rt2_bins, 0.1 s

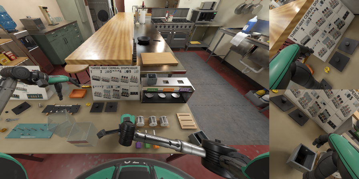R 302 55 917, 0 1 -100, 99 12 0, 80, tips 15 0 124, 24 94 126, 6 94 126, -10 40 66, -22 39 60. L 454 385 1066, 1 1 -100, -90 43 0, 96, tips 15 12 123, 21 -106 124, 4 -106 125, -13 -107 122, -28 -104 102. Base. Head 0 45. Camera 87 0 1457, 70 0 -71, 0 -100 0

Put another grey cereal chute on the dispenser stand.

0 129 132 124 128 128 128 43 128 128 128 128 128 128 128 128 128 128 128 128 128 128 128 128 128 128 128 128 128 0 128 128 128 128 128 128 128 128 128 128 128 128 128 128 128 128 128 128 128 128
